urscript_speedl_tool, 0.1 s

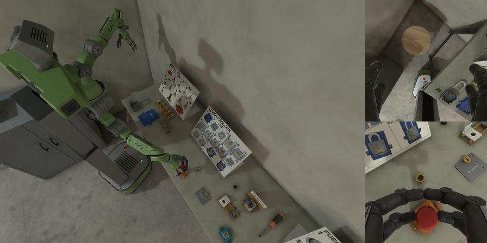R 14 1104 351, 64 76 -5, -7 0 -100, 0, tips 18 -9 130, 18 4 130, -18 22 130, -18 -22 130. L -474 860 1303, 0 100 1, 95 0 -31, 126, tips 18 74 147, 18 -74 147, -18 -74 147, -18 74 147. Base. Camera 1213, 0 84 54, 100 1 0

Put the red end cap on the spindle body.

speedl(in_tool([-0.008, -0.002, 0.008, 0.00, 0.00, 0.00]), a=5) # right
rq_move(255) # right
set_thumb([0.000, 0.000, 0.000]) # right
set_index([0.000, 0.000, 0.000]) # right
set_middle([0.000, 0.000, 0.000]) # right
set_ring([0.000, 0.000, 0.000]) # right
speedl(in_tool([0.000, 0.000, 0.000, 0.00, 0.00, 0.00]), a=5) # left
rq_move(0) # left
set_thumb([0.000, 0.000, 0.000]) # left
set_index([0.000, 0.000, 0.000]) # left
set_middle([0.000, 0.000, 0.000]) # left
set_ring([0.000, 0.000, 0.000]) # left
set_base([0.000, 0.000, 0.00])
